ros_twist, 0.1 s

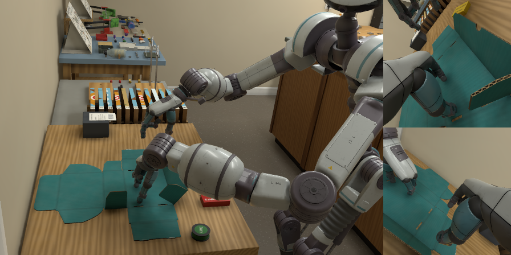R 706 -151 931, 17 3 -98, 97 16 17, 47, tips 21 12 153, 21 104 155, 8 54 92. L 787 53 823, 27 0 -96, -3 100 -1, 43, tips 20 -14 153, 21 -100 155, 8 -54 93. Base. Camera 950 1169 1610, -25 -87 -43, -97 24 9

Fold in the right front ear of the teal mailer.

right_twist: {linear: {x: -0.168, y: -0.017, z: -0.118}, angular: {x: 0.00, y: 0.00, z: 0.00}}
right_gripper: {position: 0.041}
right_thumb: {thumb_x: 0.000, thumb_y: 0.000, thumb_z: 0.000}
right_index: {index_x: 0.000, index_y: 0.000, index_z: 0.000}
right_middle: {middle_x: 0.000, middle_y: 0.000, middle_z: 0.000}
left_twist: {linear: {x: 0.000, y: 0.000, z: -0.005}, angular: {x: 0.00, y: 0.00, z: 0.00}}
left_gripper: {position: 0.042}
left_thumb: {thumb_x: 0.010, thumb_y: -0.002, thumb_z: 0.000}
left_index: {index_x: 0.000, index_y: 0.000, index_z: 0.000}
left_middle: {middle_x: 0.000, middle_y: 0.000, middle_z: 0.000}
cmd_vel: {linear: {x: 0.000, y: 0.000}, angular: {z: 0.00}}
